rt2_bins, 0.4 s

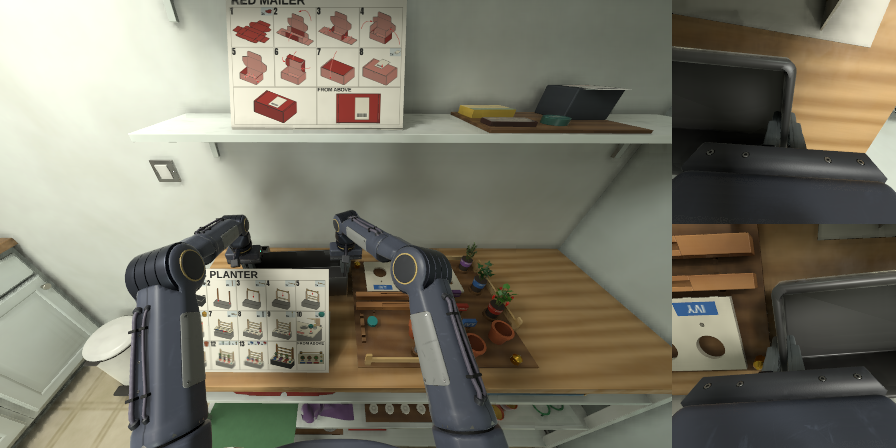R 652 -40 80, 3 0 -100, -4 100 0, 8. L 638 312 78, 2 0 -100, -4 100 0, 8. Base. Camera 66 1 718, 81 -1 -59, -1 -100 0

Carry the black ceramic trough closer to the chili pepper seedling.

0 127 127 170 128 128 128 255 127 127 170 128 128 128 254 128 128 128
